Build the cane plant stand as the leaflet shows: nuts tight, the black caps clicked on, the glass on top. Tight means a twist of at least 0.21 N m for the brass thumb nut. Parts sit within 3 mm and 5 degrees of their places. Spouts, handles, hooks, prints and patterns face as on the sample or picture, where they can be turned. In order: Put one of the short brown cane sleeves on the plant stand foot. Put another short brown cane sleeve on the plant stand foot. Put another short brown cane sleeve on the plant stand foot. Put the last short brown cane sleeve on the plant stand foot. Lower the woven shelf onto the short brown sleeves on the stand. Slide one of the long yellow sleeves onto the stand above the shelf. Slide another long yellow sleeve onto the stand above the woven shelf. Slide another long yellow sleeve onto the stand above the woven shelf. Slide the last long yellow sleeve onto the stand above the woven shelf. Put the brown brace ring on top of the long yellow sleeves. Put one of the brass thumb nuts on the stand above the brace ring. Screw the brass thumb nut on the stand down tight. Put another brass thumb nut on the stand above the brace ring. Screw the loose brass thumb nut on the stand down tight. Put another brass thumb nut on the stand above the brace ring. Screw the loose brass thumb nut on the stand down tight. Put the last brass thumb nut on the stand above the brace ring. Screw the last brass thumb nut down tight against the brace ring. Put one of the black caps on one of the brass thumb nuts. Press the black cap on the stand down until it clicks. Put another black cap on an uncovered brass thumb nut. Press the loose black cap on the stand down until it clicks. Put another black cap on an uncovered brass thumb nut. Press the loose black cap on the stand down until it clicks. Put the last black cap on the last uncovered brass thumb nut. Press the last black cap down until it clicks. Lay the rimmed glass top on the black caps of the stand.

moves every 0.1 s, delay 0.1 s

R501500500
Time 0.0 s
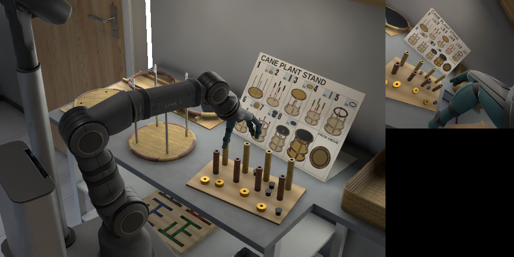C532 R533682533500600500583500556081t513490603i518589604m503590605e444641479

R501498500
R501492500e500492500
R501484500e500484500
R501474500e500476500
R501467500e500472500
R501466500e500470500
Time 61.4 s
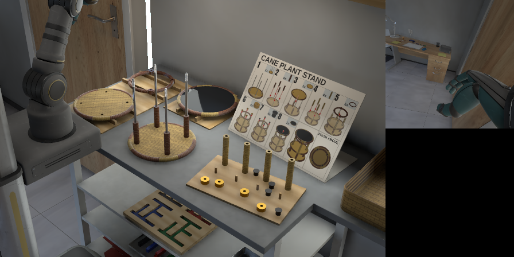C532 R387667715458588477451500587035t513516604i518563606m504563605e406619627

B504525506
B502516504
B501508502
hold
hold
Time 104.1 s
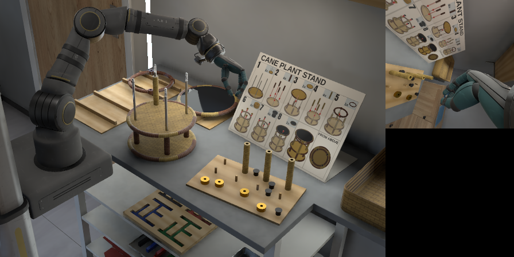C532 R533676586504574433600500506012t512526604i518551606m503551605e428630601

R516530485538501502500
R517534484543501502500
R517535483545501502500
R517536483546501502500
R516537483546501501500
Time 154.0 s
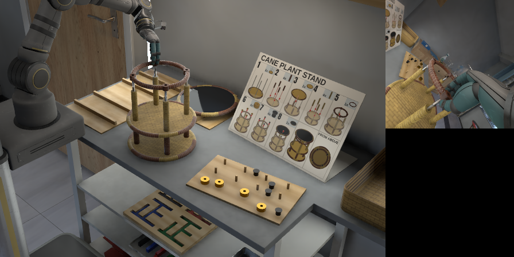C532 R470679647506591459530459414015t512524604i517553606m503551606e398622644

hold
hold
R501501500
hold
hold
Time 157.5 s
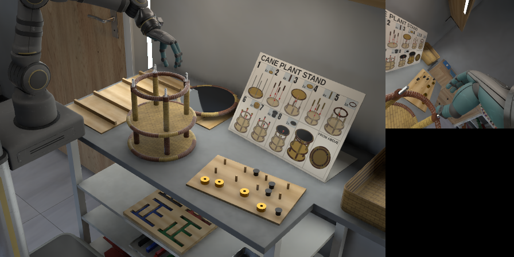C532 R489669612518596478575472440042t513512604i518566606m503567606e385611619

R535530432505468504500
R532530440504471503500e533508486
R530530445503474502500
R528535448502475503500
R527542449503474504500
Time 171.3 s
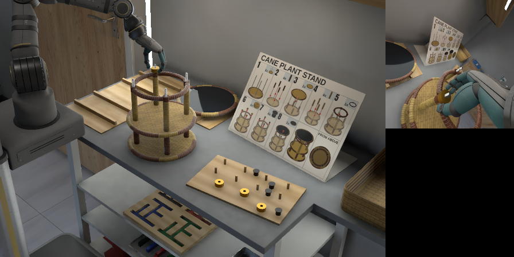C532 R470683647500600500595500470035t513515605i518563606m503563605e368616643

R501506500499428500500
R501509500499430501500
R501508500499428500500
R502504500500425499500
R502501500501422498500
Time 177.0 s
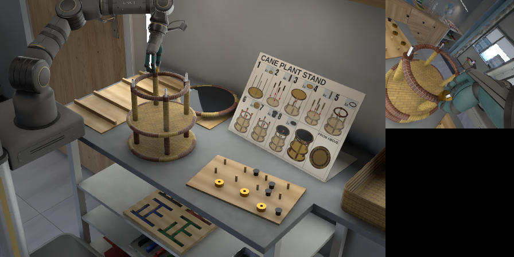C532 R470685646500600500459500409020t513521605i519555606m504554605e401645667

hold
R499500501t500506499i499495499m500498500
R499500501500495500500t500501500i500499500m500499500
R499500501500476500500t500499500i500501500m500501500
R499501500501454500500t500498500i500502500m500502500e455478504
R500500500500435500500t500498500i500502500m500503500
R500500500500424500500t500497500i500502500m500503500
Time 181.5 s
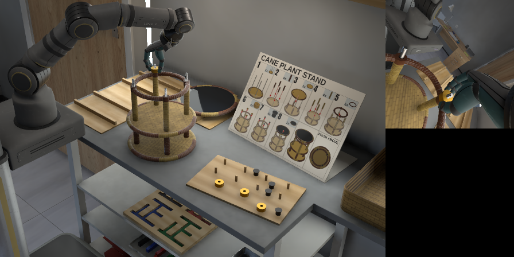C532 R470685647500600500415500553022t513521604i518555605m503555605e421630610

R500499501500563500500
R500499501500574500500
R500499500500579500500
R500500500500580500500t502510498
R501500500500580500500t502512498i499494499
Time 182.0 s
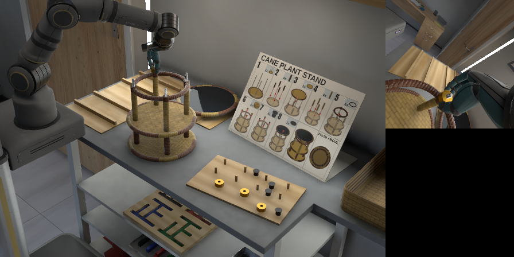C532 R470685647500600500481500598022t512520604i518555605m503555605e402616608

R501500499500580500500t503513497i499493498m500498499
R501500499500579500500
R500500499500578499500m501497499
R500499499500573499500e452496528
R500499500500568498500
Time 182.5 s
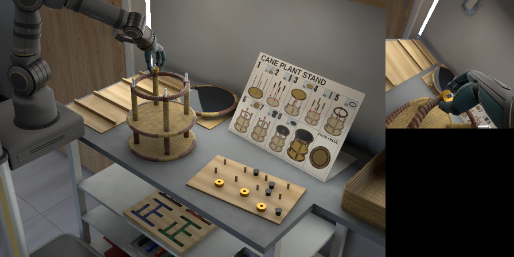C532 R470686647499600499575502567021t512522604i518557605m503556605e379610618

R500499500500564498500
R500498501500565499500t502509498i499490498m500495499e477510555
R501498500500569499500
R501499500499574499500
R501502500498578500500
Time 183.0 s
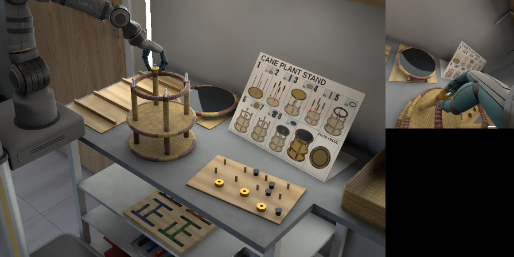C532 R470685647500600501600501495021t513523604i518557606m504556606e371612631

R500503500498580501500
R500503500499581501500
R500503500500581500500
R499502500500580500500
R499502500500580500500
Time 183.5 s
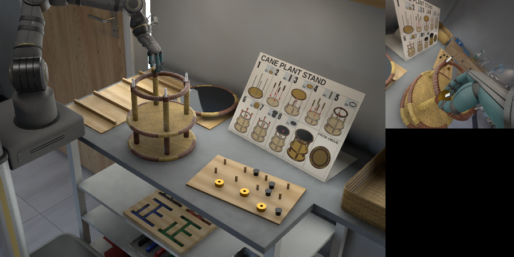C532 R470685647500600501548500412021t513522605i518556606m504555606e377630662

R499502500500576501500
R499502500499557502500
hold
R499501500500515501500
hold
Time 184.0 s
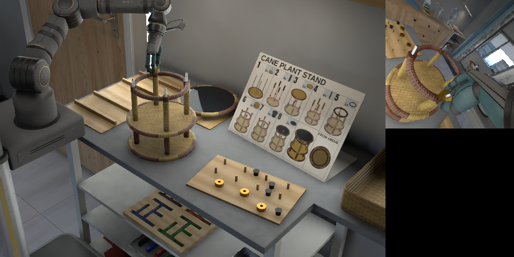C532 R470685647500600500462500408021t513521605i518556606m504554605e400644667

hold
hold
R500500500t501509498i500494498m500498499
R500500500500496500500t500503500i500498500m500499500
R500500500500476500500t500499500i500501500m500501500
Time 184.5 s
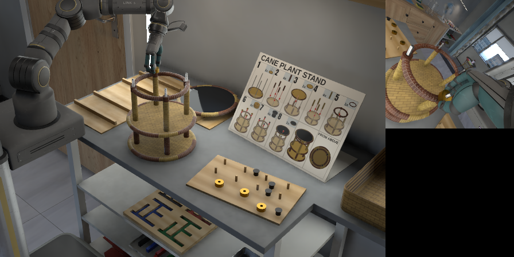C532 R470685647500600500459500409022t514521605i518556606m504554605e401644667

R500501500500454500500t500499500i500501500m500501500
R500500500500434500500t500498500i500502500m500502500e439468498
R500499500500424500500t500498500i500502500m500503500
R500499500500420500500t500495500i500506500m500507500
R500500500499419500500t500497500i500505500
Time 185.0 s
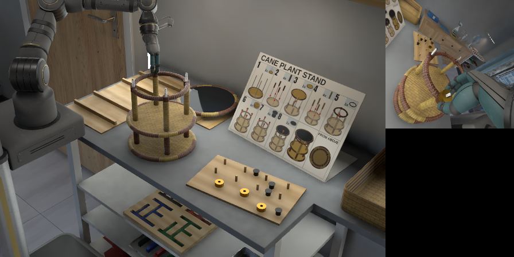C532 R470685647500600501521501402027t514518605i518559606m504557605e386637667

R500500500499419500500t499498500i500503500
R500501500499420500500
R500501500499422499500
R500502500500424499500
R500505501500429500500
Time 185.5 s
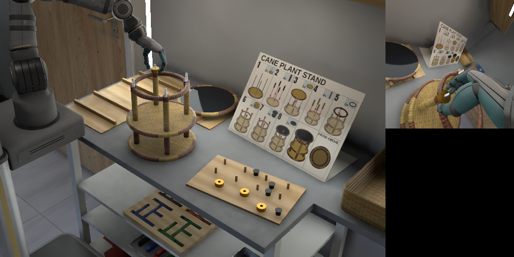C532 R470684647500600500595500468035t513516605i518563606m504563605e370617645

R501507500499435500500
R501508500499439500500
R502505499499437500500
R502502500499433499500
R502500500500427499500
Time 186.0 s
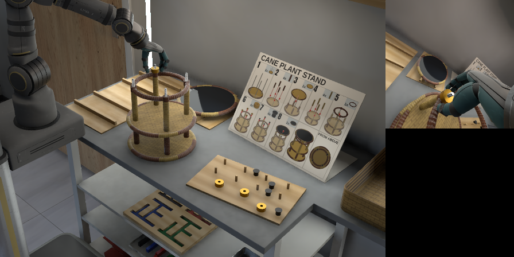C532 R470686647498600499582502557034t513516605i518563606m504562605e379610618

R502499501501423498500
R502499501502421499500e562515472
R501499500502420499500
R501499499501420500500
R500500498501420500500
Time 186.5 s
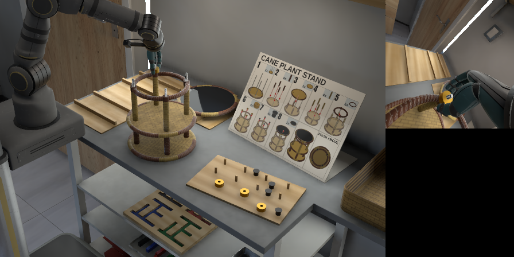C532 R470685647500600499505501600035t513516605i518563606m504563605e396614610

R500500499501420500500
R500501499500422500500
R500500499500439500500
R500500499500462501500
hold
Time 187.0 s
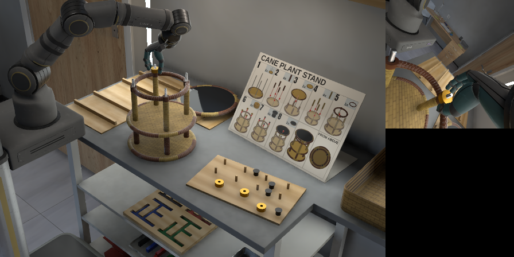C532 R470686647501600500418500557035t513516605i518563606m504563605e420628609

hold
hold
hold
Rt500504500i500496500m500498500
Rt500507500i500493500m500495500
Ri500493500
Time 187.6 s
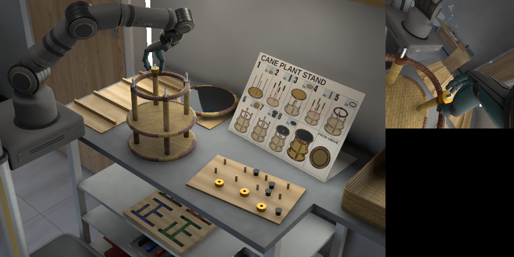C532 R470686647500600500415500553031t513517605i518561606m504562605e421629610

Rt500501499i500492499m500495500
Rt500500499i500492499m500495500
Ri500498499m500495500
Rm500495500
Rt500501500m500495500
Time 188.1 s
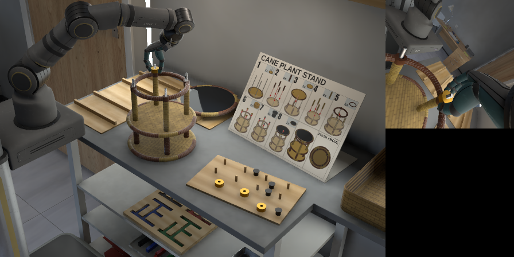C532 R470686647500600500415500553024t513518604i518554606m504555605e421629610

Rt500504499i500495499m500499499
Rt501508499i499493499m500498499
R501500500500501500500t501512498i499491498m500497498
R501500500500518500500
R501500501500541499500i500491497m500496498
R501500501499562500500
R501499500500574500500
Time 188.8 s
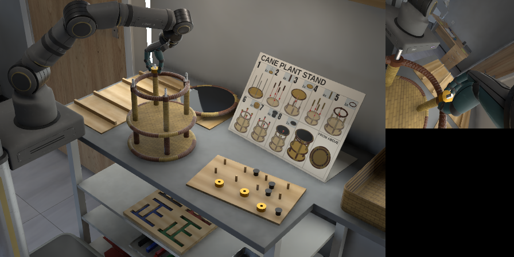C532 R470686647500600500423500563022t513519604i518554605m503554605e419627609

R501499500500579500500
R501500499500580500500t501510498i499493498
R501500499500581500500t502511498i499492498
R501500498500580500500
R501500498500580500500
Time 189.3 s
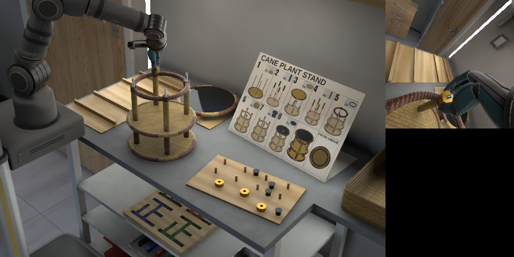C532 R470686647500600499510501600021t511519604i518553605m503554605e397614610

R501500498500578499500
R500500498500574499500e452496527
R500499498501568498500
R500499499501564499500e471504536
R500498500500564499500
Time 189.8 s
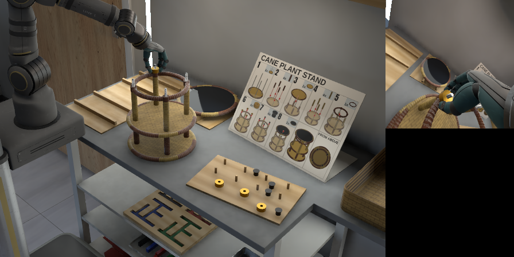C532 R470686647499600500593501538021t512521604i519555606m503555605e375610622

R500499500500567499500e482518570
R500500499499572500500
R500501499498576500500t502508498i499488496m501493498
R500502499498579501500
R499503499498580501500
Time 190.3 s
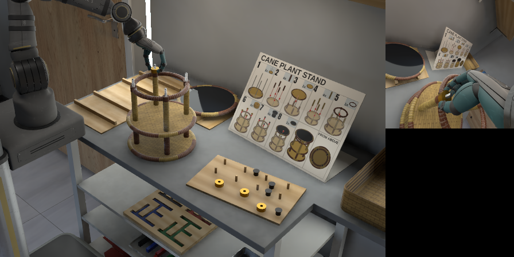C532 R471685647500600501592500461021t513521604i519555606m503555605e370617644

R499503500499580501500
R498502501500580500500i498490497m500496498
R498502501500580500500
R498502501500578501500
R499502501499561501500
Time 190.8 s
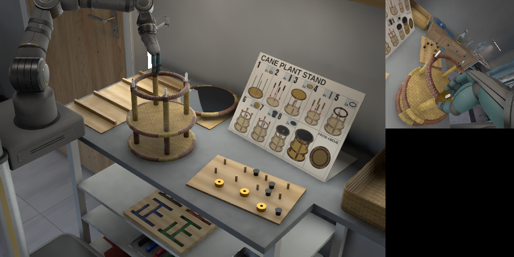C532 R471685646501600501513501401021t513520604i518554606m503554605e386637667

R499501501499539502500
R499501501t500510498
hold
hold
hold
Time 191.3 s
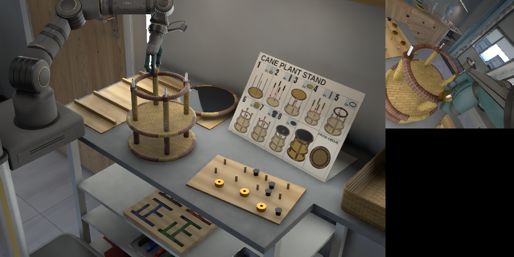C532 R470685646500600499459499409021t513520604i518554606m503553605e401645666

R499500501501499500500t500508498i499492498m500497499
R499500501501495500500t500504499i500497499m500499499
R500500501501476500500t500499500i500501500m500501500
R500500501500453500500t500499500i500501500m500501500e456478503
R500500501500434500500t500498500i500501500m500502500
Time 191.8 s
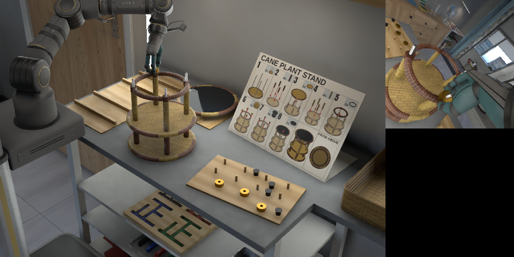C532 R470686646500600500474500403024t514519604i518556606m503555605e397643667

R500500500500424500500t500498500i500501500m500502500
R500500500500420500500t500495500i500504499m500505500
R500500500499418500500t500497500i499507499m500507500
R500500500499418499500t499499500m500505500
R499500500499419499500i500503500
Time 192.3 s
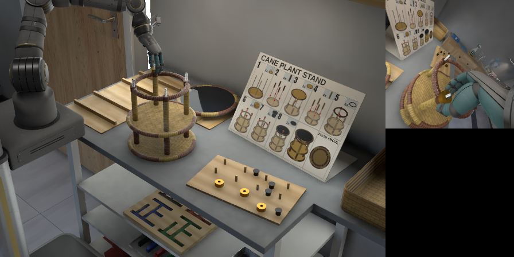C532 R471685647500600501567501426034t513515604i518563605m503562605e374626658

R499501501499421499500
R499503501500424500500i500499500
R500506501499429500500
R501508500499435500500
R501508499499439500500
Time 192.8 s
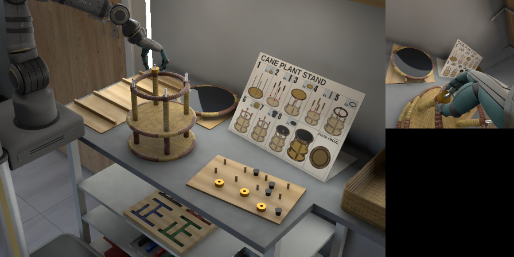C532 R470684647500600501600500505034t513516604i518563605m503562605e371612630

R501505499499437500500
R502502500499433499500
R502500500500427499500
R502500501501423499500
R502499501502421499500m501502501
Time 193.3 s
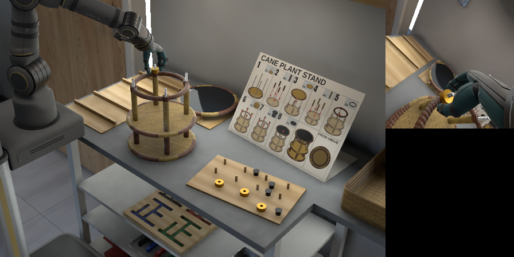C532 R470686647499600499562502578034t513516604i518563605m503562605e382610616

R501499500502420499500e566523473
R501499499501420499500m500500501
R500499498501420500500
R500499498500420500500m500499500
R500500499500422501500
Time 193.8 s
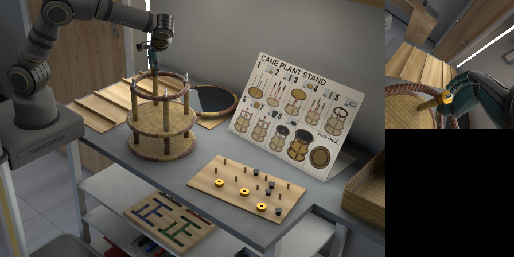C532 R470686647501600500455500589034t513516604i518563605m503563606e411621607

R500500499500439501500
R501500499500462501500
hold
R500500500
hold
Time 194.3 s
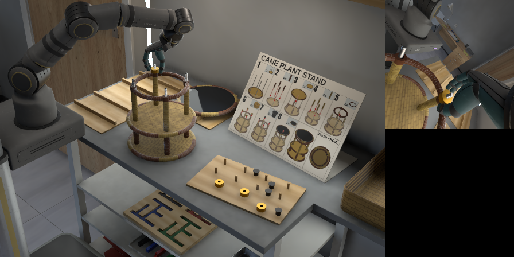C532 R470686647500600500416500554034t513516604i518563605m504562606e421629610

hold
Rt500501500i500499500m500498500
Rt500505500i500495500m500494500
hold
Rt500504500i500495500m500494500
Rt500501500i500495500m500494499
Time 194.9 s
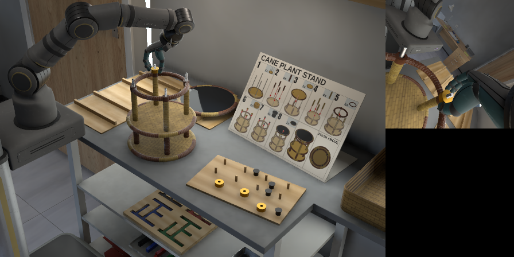C532 R470686647500600500415500553027t513519604i518559605m504558606e421630610

Rt500499500i500495500m500494500
Rt500502500i500499500m500499500
Rt501507499i500498499m500499499
Rt501512497i500496498m500498498
Rt501512497i500494498m500497498
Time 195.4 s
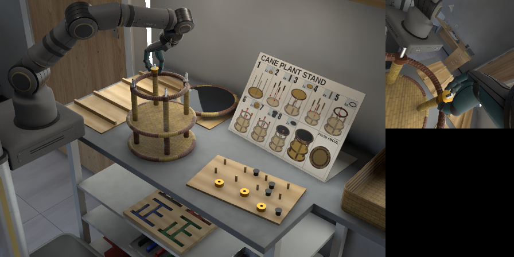C532 R470686647500600500415500553023t513520605i518556605m504554606e421630610

R500499500500501500500i500493498m500495498
R500499500500518500500t501509498i499494499m500496499
R500499501500541500500t500507499i499495499
R500499500500562500500
R500499500500574500500m500497499
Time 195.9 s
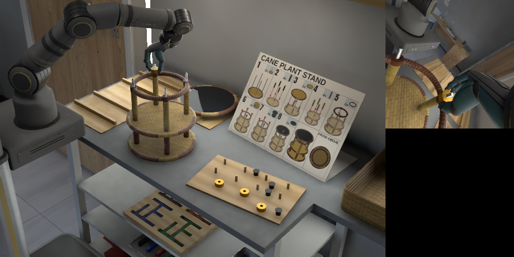C532 R470686647500600500428500569022t512521604i518556605m504554605e416625608

R501500500500578500500t501509498
R501500500500580500500
R501500499500580500500t502510498m500497499
R501500499500580500500t503511498i500495499
R501500499500580500500t503512498i500494499m500496499
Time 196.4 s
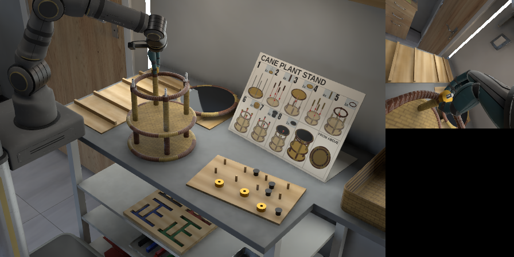C532 R470686647500600499520501598022t512520604i517555605m503554605e393612612

R500500499500578499500t503511497
R500500499500573499500e452495527
R500500499500567499500i499493498
R500500499501562499500
R500499500500562499500e479508547
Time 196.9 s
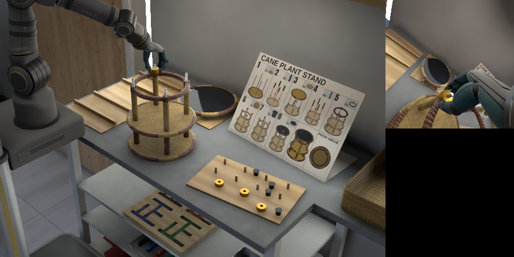C532 R470686647499600499589501546021t513522604i518557606m503555605e377610620

R501499501500566499500
R501499500499571499500t500508498i500491497m501494498
R501501500498576500500
R501502500498578500500
R500502500499580501500
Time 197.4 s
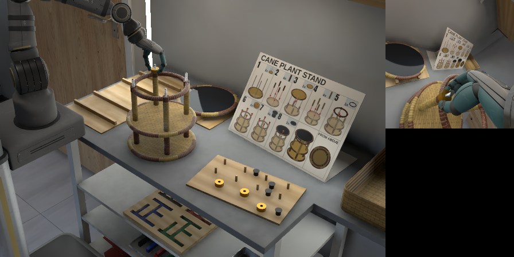C532 R470685647500600501588500453021t513521604i518556605m504555606e371620650

R500502500499580501500
R499502500500580501500
R499502501500580500500t502511498
R499502501500579500500
R499502501499563501500
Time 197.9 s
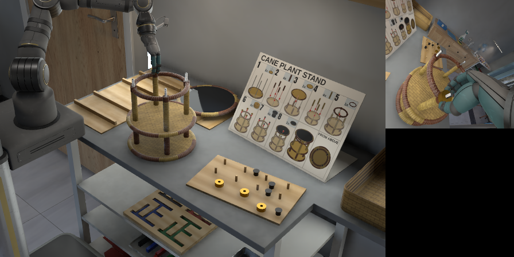C532 R470686646501600501504501400021t512521604i518556605m504554606e391639667

R500501500499541501500
hold
hold
hold
hold
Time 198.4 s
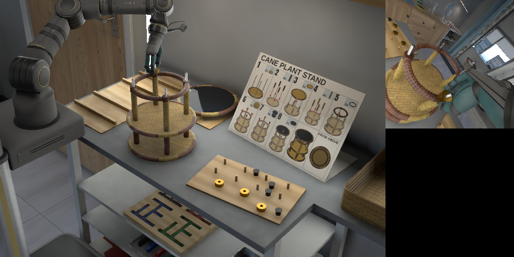C532 R470686646500600499459499409021t512521604i518555605m504554605e400644666

Rt502510498i499495499m500497499
R500500501501496500500t501505499i500498499m500498499
R500500500501479500500t500499500i501500500m500501500
R500500500501459500500i500501500
R500500500501442500500t500498500i500501500m500502500
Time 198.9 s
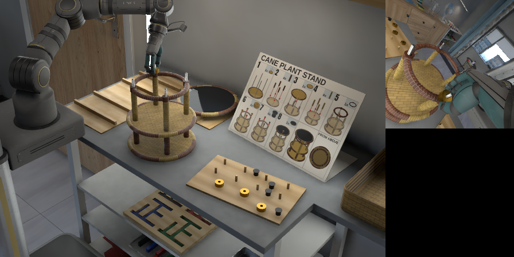C532 R470686646500600500462500407022t512520604i518556605m504554605e400644666

R500500500500434500500t500498500i500502500m500503500e440465492
R501499500499431500500t500496500i500504500m500504500
R501500500499430500500i500505500m500507500
R500500500499429500500t500498500
R500501500500429500500m500503500
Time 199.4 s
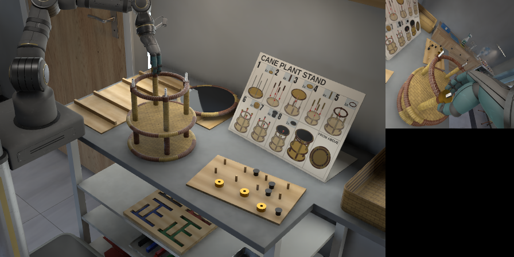C532 R470686647500600500540500408031t512516605i518561605m504559605e380632664

R500500500500430499500
R501501501500430499500
R501501501500432499500
R501503501500435500500
R501506500499451500500
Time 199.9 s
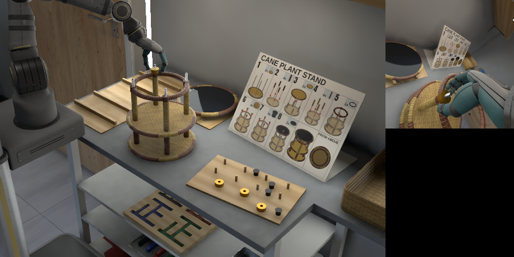C532 R470685647500600500597500475034t512516605i518563605m504563605e370614638

R501507500499469500500
hold
R501501500
Rt500501500
hold
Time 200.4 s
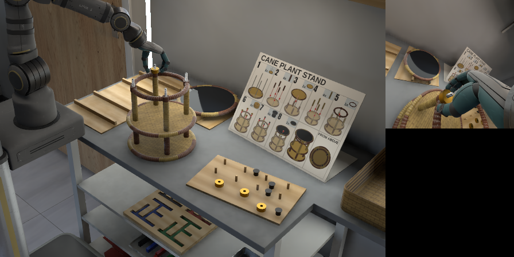C532 R470686647500600500598500519034t513515605i518563605m504562605e374610623

hold
Rt500503500i499499500m500499500
Rt500506500i499496500m500495500
hold
Ri500496500m500495500
Rt500506499i500496500m500495500
